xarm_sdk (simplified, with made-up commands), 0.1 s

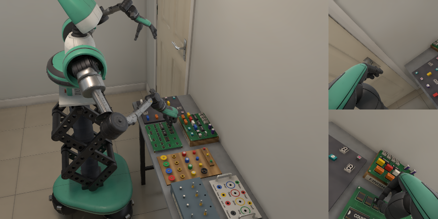R 449 -199 49, 2 4 -100, 100 -4 2, 0, tips 15 39 122, 17 52 123, 7 45 63, -10 43 56, -22 42 51. L 400 201 390, 0 0 -100, -100 0 0, 96, tips 15 12 123, 21 -106 124, 4 -106 125, -13 -107 122, -28 -104 102. Base. Camera 30 -1479 1119, 23 77 -59, 96 -27 2
right.set_servo_cartesian([449.4, -199.3, 48.6, 179.0, -2.5, 87.5])
right.set_gripper_position(0)
right.move_thumb(15.0, 39.1, 122.1)
right.move_index(16.8, 52.5, 123.0)
right.move_middle(6.7, 45.4, 62.6)
right.move_ring(-10.1, 43.0, 55.9)
right.move_little(-22.0, 41.9, 50.6)
left.set_servo_cartesian([399.7, 200.9, 390.1, 179.9, 0.0, -90.0])
left.set_gripper_position(850)
left.move_thumb(15.1, 12.0, 123.1)
left.move_index(21.1, -105.7, 124.2)
left.move_middle(4.0, -106.2, 125.3)
left.move_ring(-12.5, -106.9, 121.6)
left.move_little(-28.1, -104.4, 102.2)
base.move(0.0, 0.0, 0.0)

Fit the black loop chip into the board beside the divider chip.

right.set_servo_cartesian([427.2, -247.0, 45.3, 179.4, -3.1, 87.0])
right.move_thumb(16.7, 51.2, 117.3)
right.move_index(18.7, 40.9, 118.2)
right.move_middle(6.6, 45.3, 62.4)
right.move_ring(-10.3, 43.2, 55.9)
right.move_little(-21.6, 41.9, 50.5)
left.set_servo_cartesian([399.7, 201.0, 390.1, 179.9, 0.0, -90.0])
base.move(0.0, -0.1, 0.0)
